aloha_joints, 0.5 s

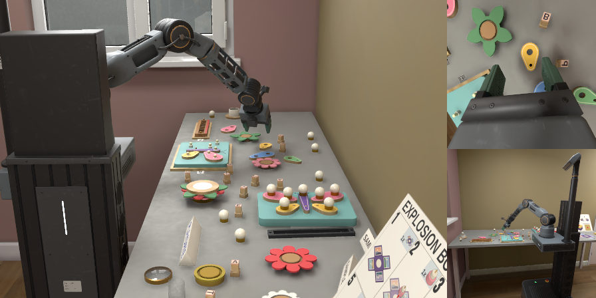R joints 58 57 76 -124 -29 -86, 465 -498 89, 58 -17 -80, -30 -96 -1, 69. Torso joints 519. Base. Camera -1437 -438 612, 95 3 -30, 3 -100 -2
[1.005, 0.996, 1.330, -2.166, -0.499, -1.506, 0.73, 0.519, 0.000, 0.000, 0.000]

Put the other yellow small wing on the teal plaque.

[0.976, 1.198, 0.986, -2.372, -0.540, -1.217, 0.73, 0.519, 0.000, 0.000, 0.000]
